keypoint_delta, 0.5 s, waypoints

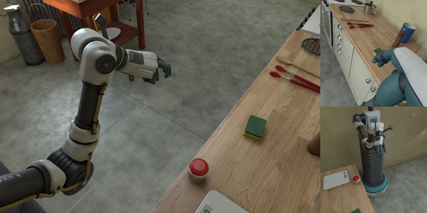R -35 448 568, 12 91 39, 99 -16 6, 91, tips 15 -6 124, 23 100 125, 6 100 125, -10 40 66, -21 39 59. Camera 728, 0 72 70, 100 0 0

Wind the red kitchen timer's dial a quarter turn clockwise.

R534603383575466581544474469t500501500i501500500m500500500r500500500l500500500
